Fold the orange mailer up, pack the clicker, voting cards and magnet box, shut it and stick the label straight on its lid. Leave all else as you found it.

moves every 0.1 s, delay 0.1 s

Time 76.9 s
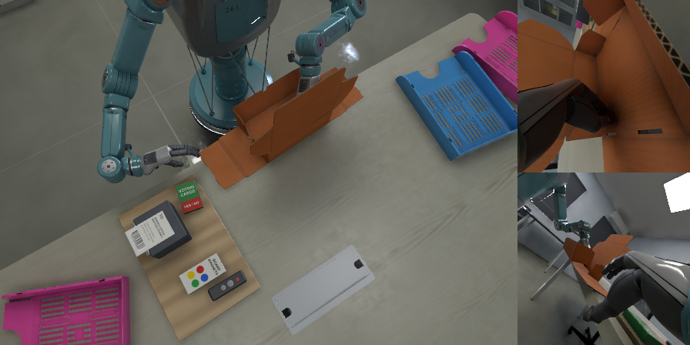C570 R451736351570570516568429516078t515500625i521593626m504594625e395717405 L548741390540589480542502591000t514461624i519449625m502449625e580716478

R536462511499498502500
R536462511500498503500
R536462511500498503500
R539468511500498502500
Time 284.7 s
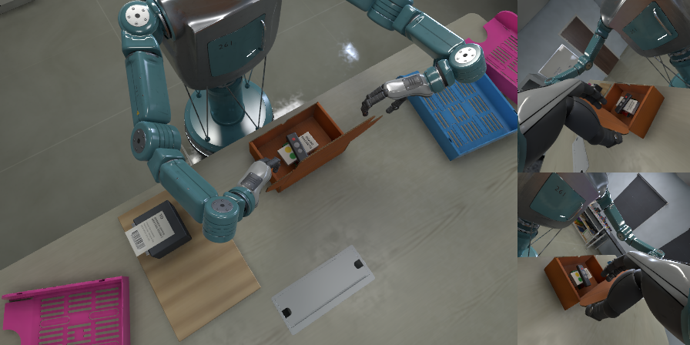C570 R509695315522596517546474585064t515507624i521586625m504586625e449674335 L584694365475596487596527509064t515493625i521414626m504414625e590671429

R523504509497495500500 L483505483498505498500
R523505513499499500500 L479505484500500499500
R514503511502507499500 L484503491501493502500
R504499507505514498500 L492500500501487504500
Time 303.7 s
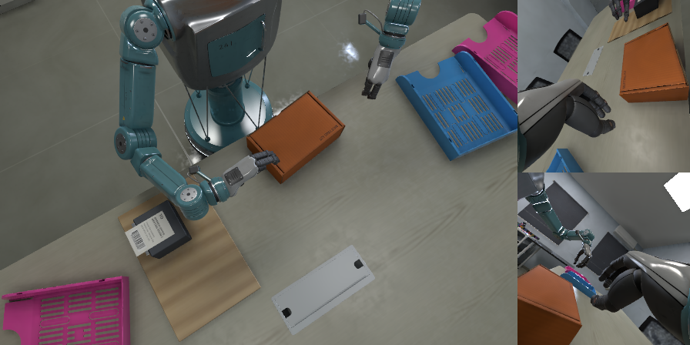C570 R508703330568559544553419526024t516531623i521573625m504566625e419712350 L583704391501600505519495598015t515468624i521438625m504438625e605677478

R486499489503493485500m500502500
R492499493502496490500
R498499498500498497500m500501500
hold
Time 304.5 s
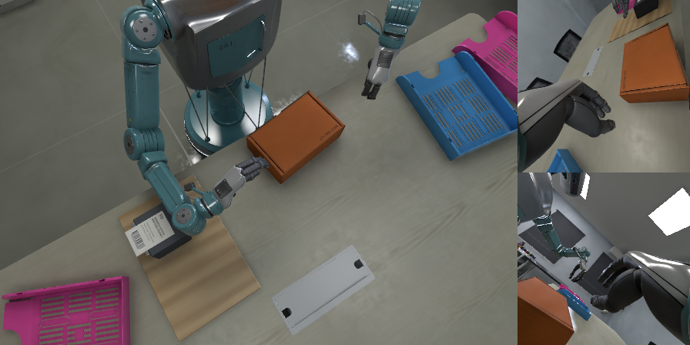C570 R503702326573547549539412527028t515525624i521569625m504568625e421713349 L582704389501600505520495598015t515468624i521438625m504438625e604677476

R498501498 B511470470
B515459460
B519451451
B520446445
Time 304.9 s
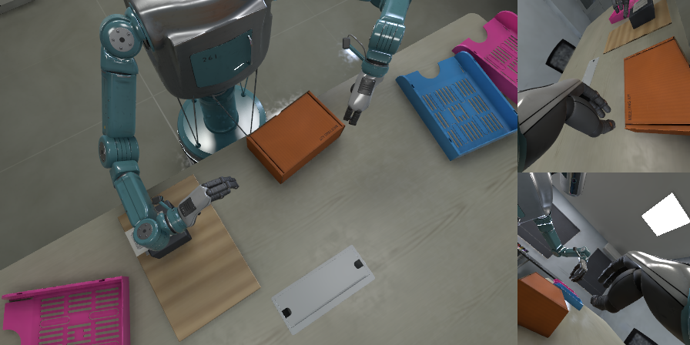C570 R475702308578547540542412522028t515525624i521569625m504568625e397713341 L561704361501600505532495595015t515468624i521438625m504438625e594677445

B521444443
B520444443
B519447447
B517454453
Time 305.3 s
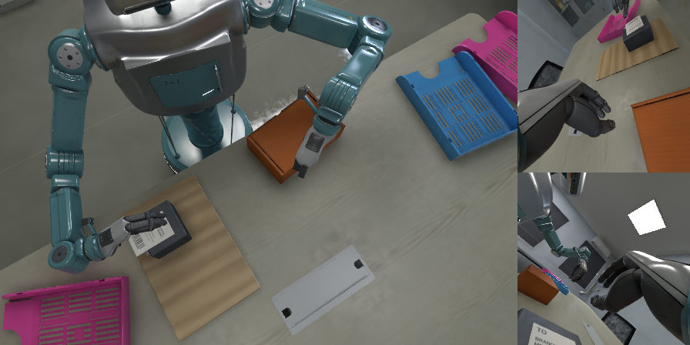C570 R431702287584547526545412514028t515525624i521569625m504568625e360713334 L525704325502600505548494588015t515468624i521438625m504438625e572677401

B514462461
L502500501 B510473472
B506485484
R502499501500500500500
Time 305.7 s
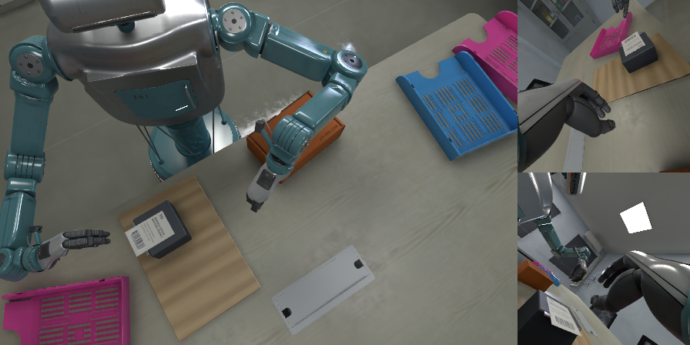C570 R406702280586547518546412510028t515525624i521569625m504568625e340713333 L504704308503600505556494583016t515468624i521438625m504438625e558677381

hold
hold
hold
hold
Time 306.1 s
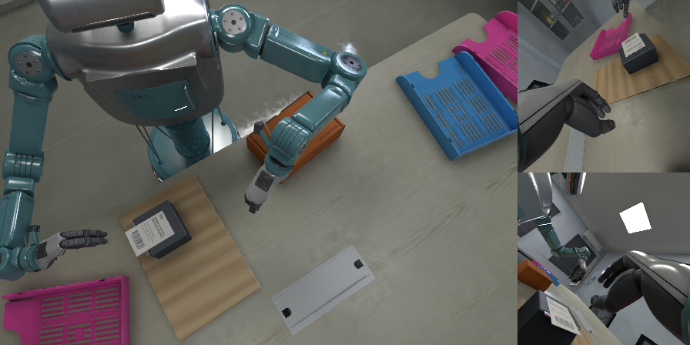C570 R407702280586547518546412510028t515525624i521569625m504568625e341713333 L505704309503600504555495583016t515468624i521438625m504438625e558677381

hold
R504521500
R508542500500499500500
R511545501
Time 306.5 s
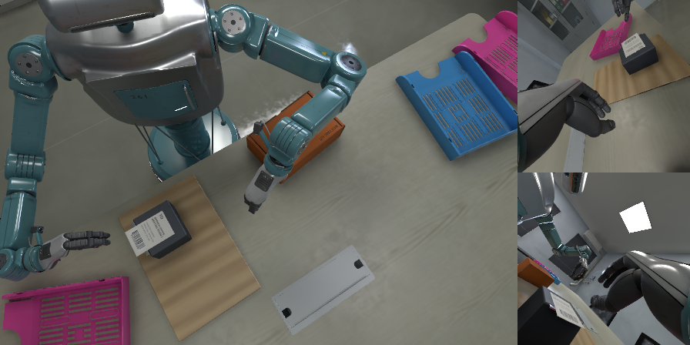C570 R409711280586547519546412510028t515525624i521569625m504568625e344715334 L504704309503600504555495583016t515468624i521438625m504438625e558677381

R513536501
R514523502
R516514503
R516509504
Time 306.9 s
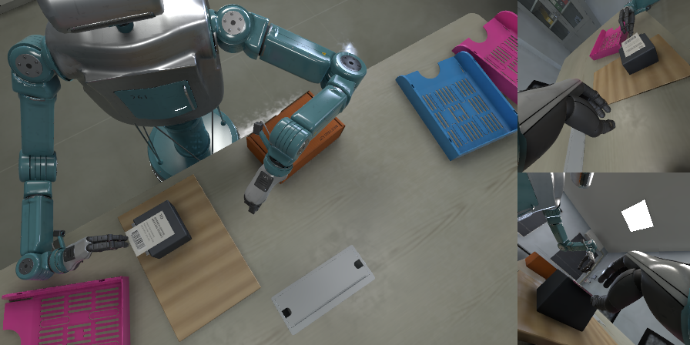C570 R415722281586547519545412510028t515525624i521569625m504568625e349718334 L504704309503600504555495583016t515468624i521438625m504438625e558677381

R515508504
R509505502
hold
hold
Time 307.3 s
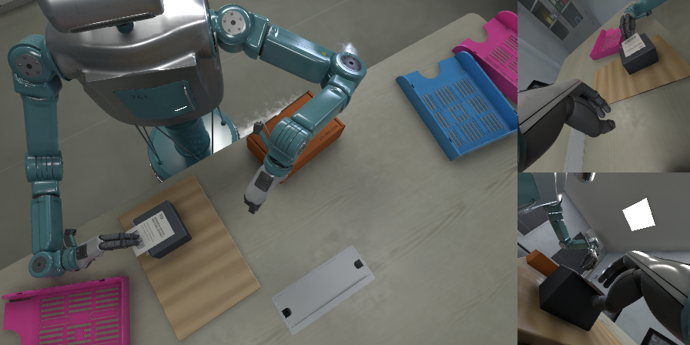C570 R419724282586547519546412510028t515525624i521569625m504568625e351719335 L504704309503600504555495583016t515468624i521438625m504438625e558677381

R500500500
hold
hold
R501500500
R501500501
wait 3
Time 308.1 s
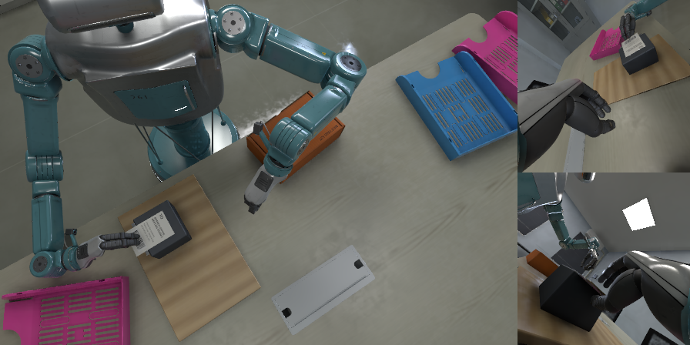C570 R419724283586547519546412510028t515525624i521569625m504568625e351719335 L504704309503600504555495583016t515468624i521438625m504438625e558677381

Rt500504500i500496500m500495500
hold
Rt500504500i500496500m500495500
Rt500504500i500496500m500495500
Ri500496500m500495500
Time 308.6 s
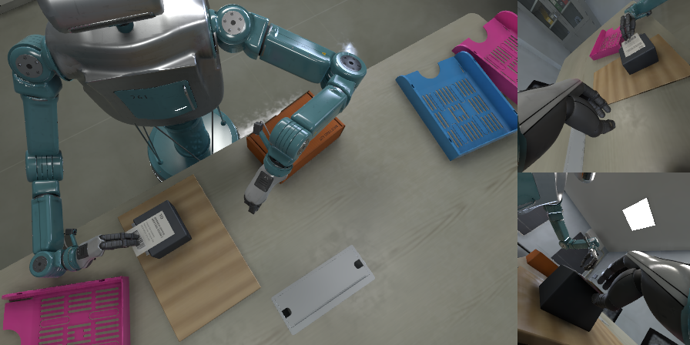C570 R419724283586547519546412510018t515530624i521564625m504562625e351719335 L504704309503600504555495583016t515468624i521438625m504438625e558677381

Rt500503500i501495500m500495500
Rt500503500i501495500m500495500
Rt500504500i500495500m500495500
Rt500504500i500495500m500494500
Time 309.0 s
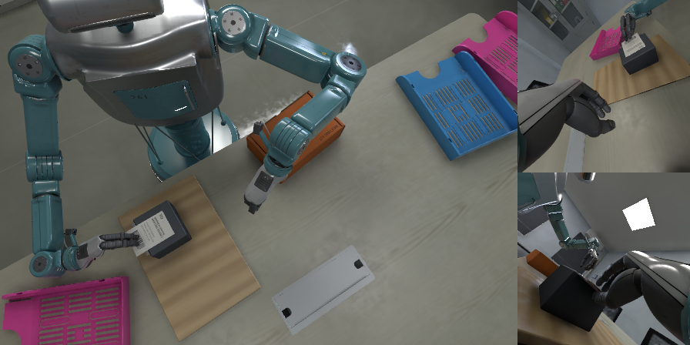C570 R419724283586547519546412510008t515534624i521558625m504555626e351719335 L504704309503600504555495583016t515468624i521438625m504438625e558677381

Rt500504500i500495500m500495500
Rt500504500i500495500m500499499
Rt500501500i500498500m500498499
Rt500506498i499497498m501496498
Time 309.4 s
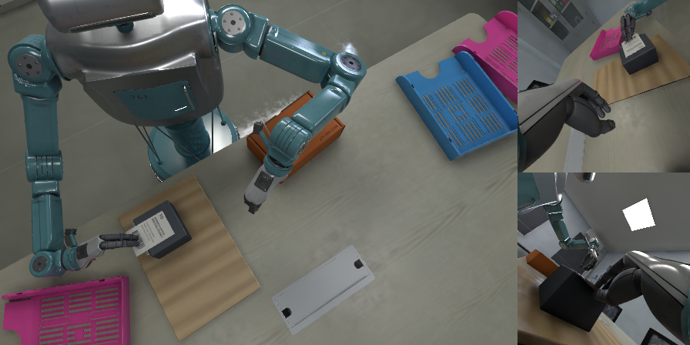C570 R419724283586547519546412510001t515537624i521553626m504553626e351719335 L504704309503600504555495583016t515468624i521438625m504438625e558677381

Rt501507497i499496497
Rt501509497i499494498m500494498
Rm500493498
Rt501509497m500493497
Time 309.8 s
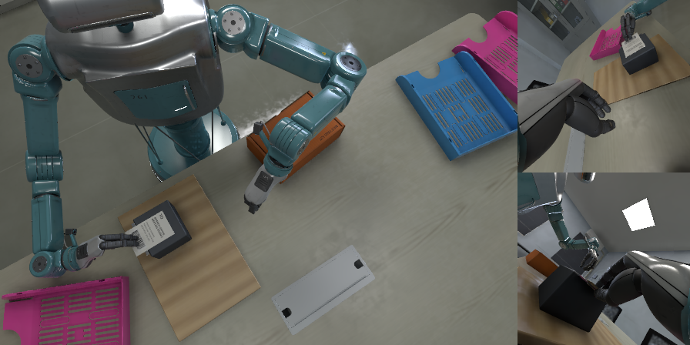C570 R419724283586547519545411511000t515538624i520551625m504552626e351719335 L504704309503600504555495583016t515468624i521438625m504438625e558677381

Rt501511497i500494498m501493497
Rt501512496
Rt501513495i500493497m501492496
hold
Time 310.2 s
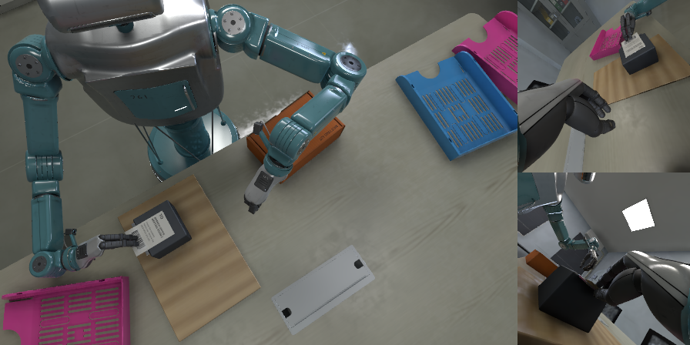C570 R419724282587546519545411511000t516539624i521551625m504552626e351719335 L504704309503600504555495583016t515468624i521438625m504438625e558677381

Rt501514495i499492497m500491496
Rt501515494i499492496
Rt501516494i499491496m500490495
Rt502517494
Rt502518493i499490496
Rt502519492i499490495m502489494
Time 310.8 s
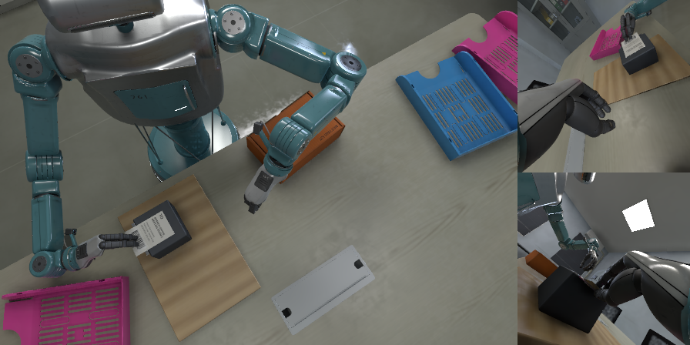C570 R419723283587546519545411511000t515539624i521551625m503552626e351719335 L504704309503600504555495583016t515468624i521438625m504438625e558677381

R501500500 L491500497
R501496500t502521491i499489495m502488494 L474500493501498500500
R502493501 L461500491501497499500
R504490503t502522491i499488495m500488494e495498500 L457500491501497499500
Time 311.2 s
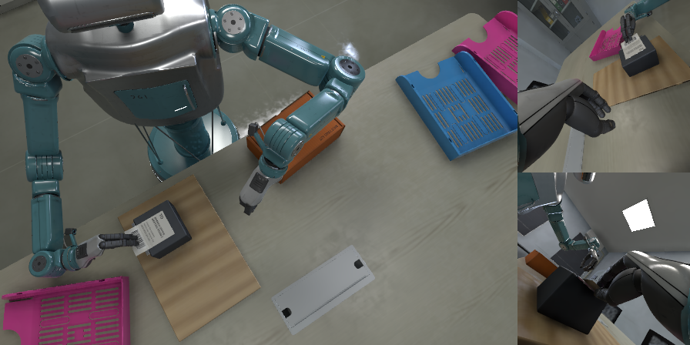C570 R420722283586547519545412511000t515540623i520550624m506552626e351720335 L497704307503600505554494584016t515468624i521438625m504438625e554679373

R506489504t503522490i499487494e495499501 L457500490501497499500
R507489504t503523490i500485493 L457500490501497499500
R507488504t503523489i501483491 L457500490500497500500
R507487505 L458499490500497500500
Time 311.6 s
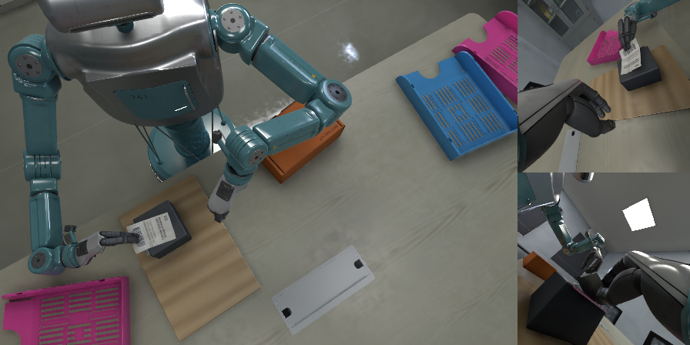C570 R422718284586547519546412510000t515541623i517551625m505549625e349719336 L479704303504600507550492586016t515468624i521438625m504438625e543680357

R507487505 L468500493
R507487504 L484500497
R508486504 L497500499500500500500
R508485505 L501500500
